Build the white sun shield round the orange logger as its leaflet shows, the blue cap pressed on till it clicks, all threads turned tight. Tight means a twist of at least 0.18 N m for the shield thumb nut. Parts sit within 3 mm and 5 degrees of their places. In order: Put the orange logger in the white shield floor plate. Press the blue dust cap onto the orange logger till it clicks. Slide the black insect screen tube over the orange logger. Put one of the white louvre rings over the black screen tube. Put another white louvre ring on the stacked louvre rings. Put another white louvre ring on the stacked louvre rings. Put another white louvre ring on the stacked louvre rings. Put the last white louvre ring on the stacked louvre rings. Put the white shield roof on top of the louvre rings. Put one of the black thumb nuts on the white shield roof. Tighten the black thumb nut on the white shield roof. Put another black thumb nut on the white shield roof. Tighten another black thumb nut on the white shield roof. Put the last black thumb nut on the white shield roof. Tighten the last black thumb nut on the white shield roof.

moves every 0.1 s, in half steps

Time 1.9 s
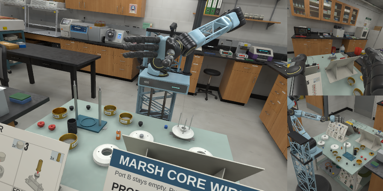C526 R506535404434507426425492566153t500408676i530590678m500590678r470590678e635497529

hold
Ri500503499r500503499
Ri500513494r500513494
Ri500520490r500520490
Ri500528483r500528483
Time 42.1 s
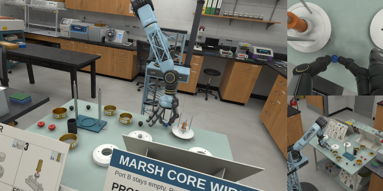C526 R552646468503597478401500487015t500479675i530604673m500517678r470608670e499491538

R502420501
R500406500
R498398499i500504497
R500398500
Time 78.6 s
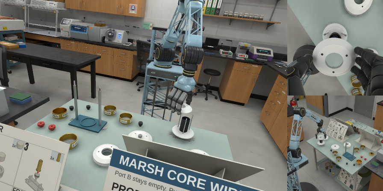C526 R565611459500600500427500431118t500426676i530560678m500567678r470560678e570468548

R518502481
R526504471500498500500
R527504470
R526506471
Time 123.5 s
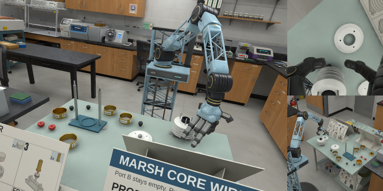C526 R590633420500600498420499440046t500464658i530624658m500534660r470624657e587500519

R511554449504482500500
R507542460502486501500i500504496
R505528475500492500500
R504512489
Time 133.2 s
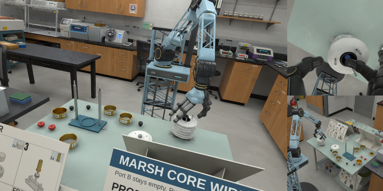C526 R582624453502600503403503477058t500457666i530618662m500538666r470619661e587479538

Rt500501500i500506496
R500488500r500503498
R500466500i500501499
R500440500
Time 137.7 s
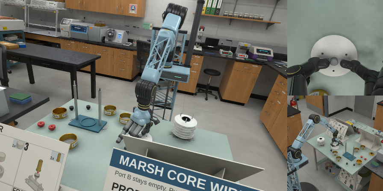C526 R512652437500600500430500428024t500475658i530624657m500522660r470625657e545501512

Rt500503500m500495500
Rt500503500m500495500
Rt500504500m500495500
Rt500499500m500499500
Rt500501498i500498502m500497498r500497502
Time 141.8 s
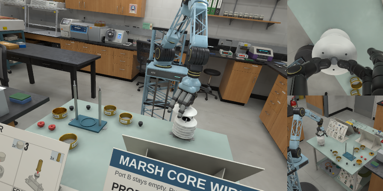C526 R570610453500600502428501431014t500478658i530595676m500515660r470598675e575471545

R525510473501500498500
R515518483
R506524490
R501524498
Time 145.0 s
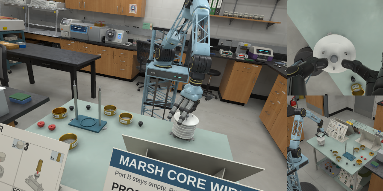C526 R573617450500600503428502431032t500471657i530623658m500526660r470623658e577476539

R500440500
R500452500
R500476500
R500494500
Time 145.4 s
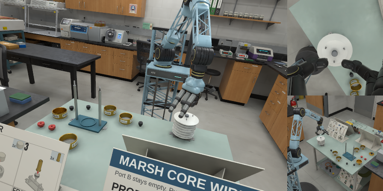C526 R573609450500600502428502431032t500471658i530625657m500526660r470625657e576473543

R500502500502502501500
R500500500
hold
hold
hold
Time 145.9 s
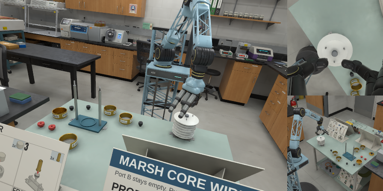C526 R573609450500600503427502431032t500471658i530625657m500526660r470625657e577473543

Rt500498503m500503503
Rt500486513m500516513
Rt500464521m500540520
Rt500445516m500549516
Rt500452506m500542505
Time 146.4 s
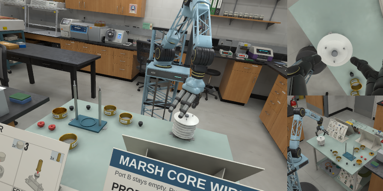C526 R573609450500600503427502431100t500439678i530625657m500563680r470625657e577473543

Rm500527498
Rt500486496m500514497
Rt500494498m500507499
hold
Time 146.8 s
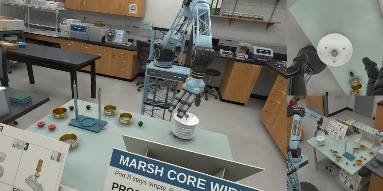C526 R573609450500600503427502431153t500409676i530625657m500590678r470625657e577473543

R489502507500496500500
R471504522498488499500
R449508540497480498500t500504500m500496500
R433512556494472499500t500507500m500493500
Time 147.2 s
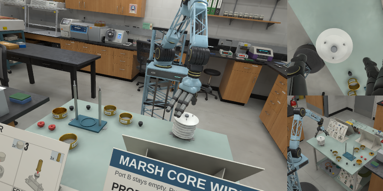C526 R568610454500600502433502426153t500408676i530625657m500590678r470625657e573471545

R421514563490468501500t500510500m500490500
R413516569486466504500t500510500m500490500
R412514571484466504500t500510500m500490500
R412514571483466506500t500508500m500490500
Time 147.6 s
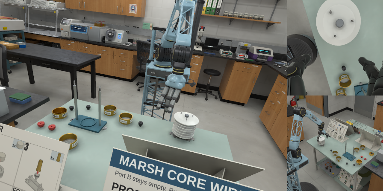C526 R551613467499600493452493412133t500421676i530625657m500576679r470625657e563464555

R415514570481468509500t500507499m500490499
R416516569481468512500t500506499m500490499
R416516569483468513500t500506500m500490500
R416516569485468514500t500507500m500490500
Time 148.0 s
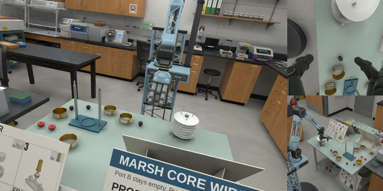C526 R533616480496598479475478406113t500428676i530625657m500564678r470625657e553458565

R417516567488470516500t500508500m500489500
R421514563493470517500t500509500m500488500e467490529
R423514559495472516500t500509500m500488500e471494522
R422514558500472516500t500509500m500488500e469496517
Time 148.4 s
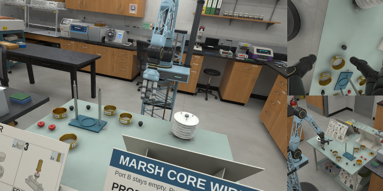C526 R517619493491595471499470405090t500437676i530625657m500550678r470625657e545456572

R417516558503472515500t500509500m500488500e462500513
R408516546504470516500t500509500m500488500e457504502
R399518534507468516500t500509500m500488500e450510494
R389516519509468517500t500509500m500495500
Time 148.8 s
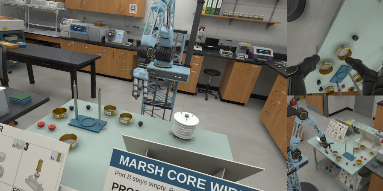C526 R499622502487595470522474406066t500447676i530625657m500536678r470625657e535456573

R386516505509468517500t500510500m500495500
R384516497509468517500t500511500m500497500
R384516492510466515500t500512500
R385514491514466513500t500512500
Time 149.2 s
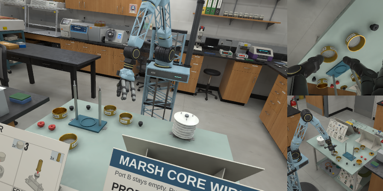C526 R475626502484595473547483413050t500458676i530625657m500531678r470625657e521461570

R386514489516468509500t500502499i500499501m500495499r500499500
R387514487518468506500t500501500i500501500m500499500r500500499e440536467
R386514489520468502500t500503500r500501499
R389512488522466499500t500503500i500499500m500499500r500501499
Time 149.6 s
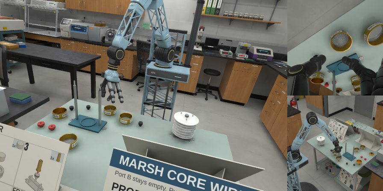C526 R452629500486597481567495426043t500463676i530625656m500529678r470624657e508468564

R389514488521466496500t500501500i500499500m500501500
R389514488520468493500t500503500
R388514490518468492500i500503497
R388514490516466493500i500503497m500501500
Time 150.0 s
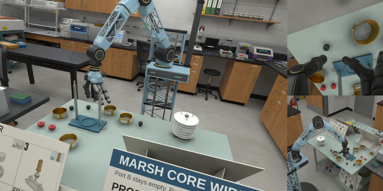C526 R429631498493600493583502444040t500466676i530620661m500530678r470624657e492480560

R388516490514466492500t500501500i500503497
R395514489509468493500e429568486
R408512490505472496500i500503497e441560491
R430508494503478499500i500503497
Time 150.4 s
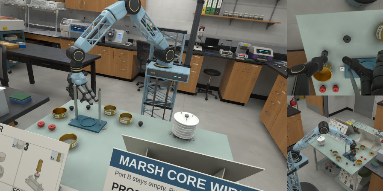C526 R408634496500600500593500464040t500467676i530618663m500530678r470624657e476494557

R445506495502484501500i500503497
R467504497499490502500i500505496
R487502499
Ri500505496
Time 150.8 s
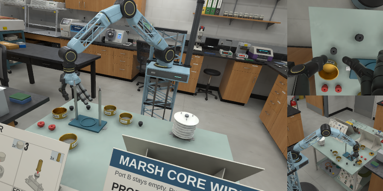C526 R400635495500600500596500472040t500467676i530619662m500530678r470624657e471499557

Ri500505496
Ri500504496
R500504500
R498516503i500504496
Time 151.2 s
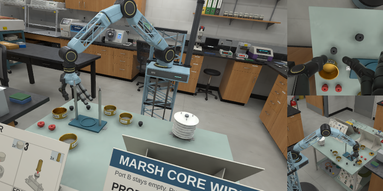C526 R401635495499600500596501472040t500467676i530621660m500530678r470624657e472498557

R497528505
R499538506
R501542503
R500542500
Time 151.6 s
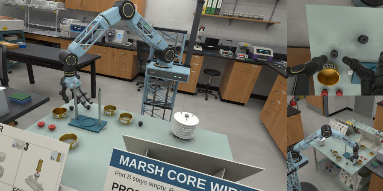C526 R400642496500600500596501472040t500467676i530621660m500530678r470624657e469502556

R500536500
R500528500
R500520500
R500510500
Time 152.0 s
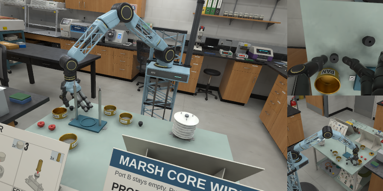C526 R400649496499600500596501472040t500467676i530621660m500530678r470624657e467505555

hold
hold
hold
Rt500503500i500503497m500498500
Rt500505500m500495500
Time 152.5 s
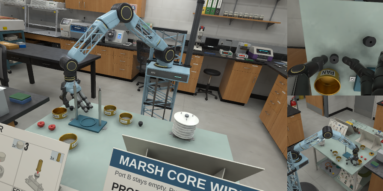C526 R400649496499600500596501472038t500468676i530621660m500530678r470624657e467506555

Rt500505500
Rt500505500m500495500
Rt500505500m500495500
Rt500505500m500495500
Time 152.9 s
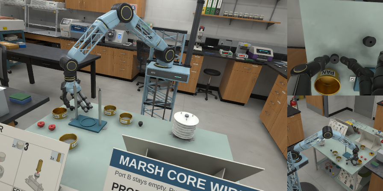C526 R400649496499600500596501472026t500474676i530620661m500523678r470624657e467506555

Rt500505500m500495500
Rt500505500m500495500
Rt500502499m500497499
Rt500504498i500502498m500493497r500498503
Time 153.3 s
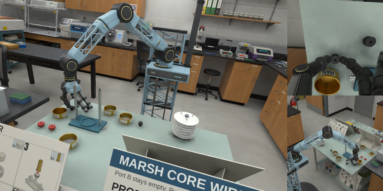C526 R400649496499600500596501472022t500476676i530620661m500522678r470624657e467506555

Rt500507497i500497502m500488495r500494505
Ri500494505r500493506
Ri500494505r500492506
Rt500507498i500496503r500492506
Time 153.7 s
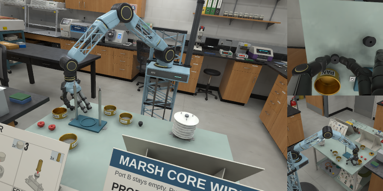C526 R400649496499600500596501472020t500477676i530612667m500520677r470616663e467506555

Ri500496503r500492506
Rr500492505
Ri500497502r500492505
R500498500r500492505
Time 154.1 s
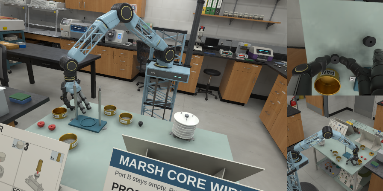C526 R400649496499600500596501472020t500477676i530608670m500520677r470607670e467506555

R500482500r500492505
R500458500r500492504
R513434498r500493503
R529422494499500502500
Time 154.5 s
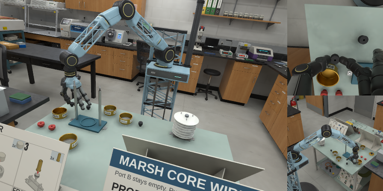C526 R402640496499600500596501472020t500477676i530608670m500520677r470597675e470501557

R556426487495500504500i500499500r500497502
R583440481494502506500
R602462476490502508500i500498501r500498501
R608476473487500511500i500495503
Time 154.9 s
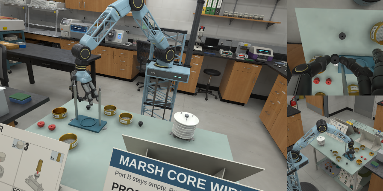C526 R419629491494600494596504471020t500477676i530606671m500520677r470595677e482487559

R612482475485500510500
R614482476485500510500
R612484475483502509500
R612486475483500509500
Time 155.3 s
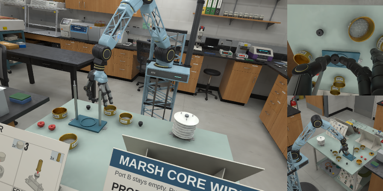C526 R441626486486597483595508469020t500477676i530602674m500520677r470594677e497475561

R609486476484500507500
R612484475486500504500
R611484472488500500500e569470501
R610484474490500497500
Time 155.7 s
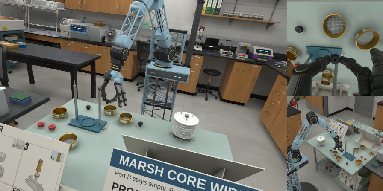C526 R464623481483595474595508468020t500477676i530602674m500520677r470594677e512468562

R610486474493498496500
R608486473496498495500
R610486474499500495500
R609484471500500493500
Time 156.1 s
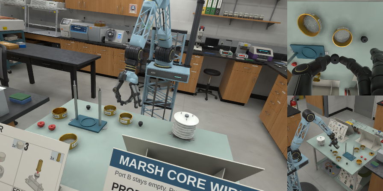C526 R486620476486595471595504468020t500477676i530602674m500520677r470594677e524464562

R610484474498500492500
R608484473498500492500
R609484471500500493500
R609486471502500492500
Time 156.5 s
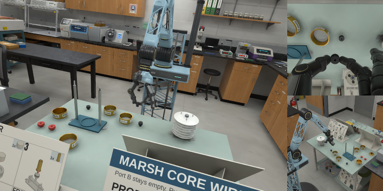C526 R509617470491595470595499468020t500477676i530602674m500520677r470594677e534461562

R609486471507500492500
R609484471511500490500
R610484470515500490500e546504481
R608484470517500491500e545506475
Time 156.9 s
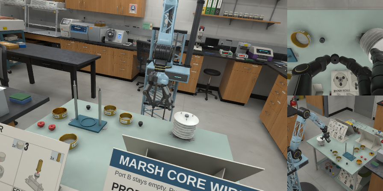C526 R528614466496597477594496467020t500477676i530602674m500520677r470594677e543461559

R609484469518500492500e543510470
R609484469519500495500e538514467
R610486470521500496500
R610486470518500497500
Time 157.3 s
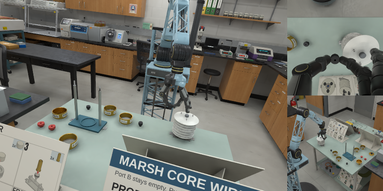C526 R554610459499600491594498467020t500477676i530602674m500520677r470594677e552464553

R608486470515502497500
R605486471513502498500
R599488474510500499500
R588492477
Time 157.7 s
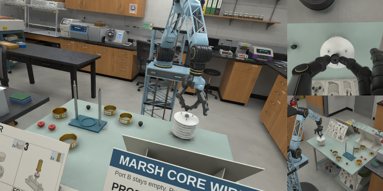C526 R574608454499600500594500466020t500477676i530602674m500520677r470594677e560468547

R565502485503500499500
R544510489
R522512494
R508508498
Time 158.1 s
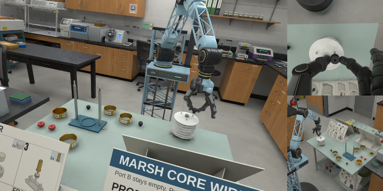C526 R583610452499600501594501466020t500477676i530602674m500520677r470594676e564471543

hold
hold
hold
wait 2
R499502502
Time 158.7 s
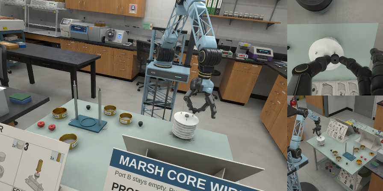C526 R583610452500600500594500466020t500477676i530602674m500520677r470594676e564471543

R499504506
R499508506499500502500
R500510504
R501512503
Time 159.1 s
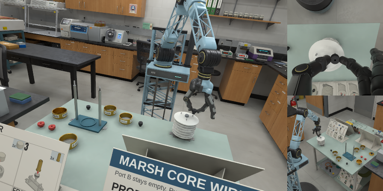C526 R583611453499600500594501466020t500477676i530602674m500520677r470594676e564471543

R499510502
R497510501
R498510499
R500512500
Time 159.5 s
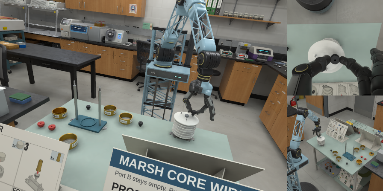C526 R582614453499600500594501466020t500477676i530602674m500520677r470594676e565472542

R500512500
hold
hold
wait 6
R500498500500502500500t500510497m500488497r500501500
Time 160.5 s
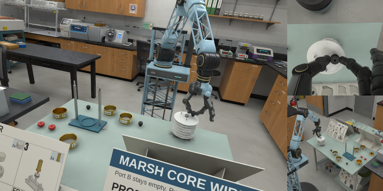C526 R582615453499600500594501466020t500477676i530602674m500520677r470594676e565472541

R501496498500510500500t500512496m500485495
R503496499498542499500i500499500
R502496501498578499500r500499500
R502496501500598500500i500499500
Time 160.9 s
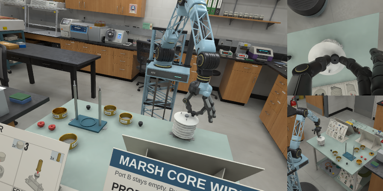C526 R582615453499600499581500441020t500477676i530600674m500520678r470595676e567472542

R501498498500602500500t500511496i500497501m500486495
R500498500500602500500
R500496500498600499500t500510497i500496502m500487496
R500498500500600500500i500496501
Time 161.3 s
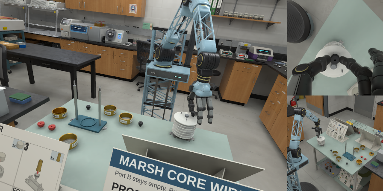C526 R582615453500600500522500402020t500477676i530597675m500520678r470594676e575472543

R500498500500600500500i500497501m500488496
R500498500500600500500t500505498i500499500m500492498e547506507
R500498500500600500500t500501500i500502499m500498500
R500498500500582500500t500499500i500503499m500500499
